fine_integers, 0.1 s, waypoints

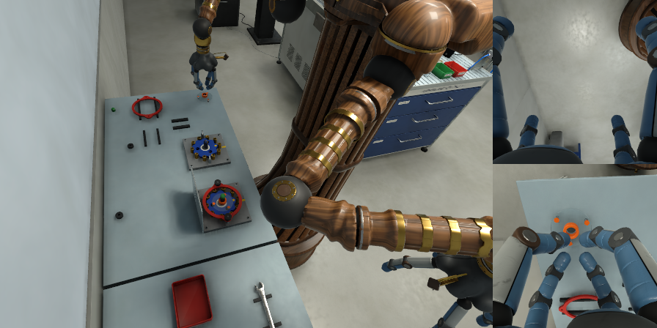R 295 -517 940, 0 1 -100, 85 53 0, 26, tips 0 -23 179, 23 0 178, 0 23 178, -23 0 179. L 211 686 1111, 0 0 -100, 50 -87 0, 195, tips 0 110 179, 110 0 179, 0 -110 179, -110 0 179. Base. Camera 745 600 1763, -37 -53 -77, -87 48 9
29509,-51685,94045,-15191,-27446,-118,2584,0,-2259,17874,2270,-48,17842,28,2286,17847,-2262,-10,17876,21124,68562,111140,-30344,-8071,-30,19540,0,10975,17883,10979,0,17881,0,-10981,17880,-10979,2,17881,0,0,0

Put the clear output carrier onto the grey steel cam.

29312,-52369,94004,-15254,-27428,-32,2605,0,-2267,17875,2337,-48,17830,28,2365,17867,-2272,-10,17874,21115,68575,111131,-30348,-8070,-26,19540,0,10975,17883,10978,0,17881,0,-10982,17879,-10982,2,17880,-11,-6,-6
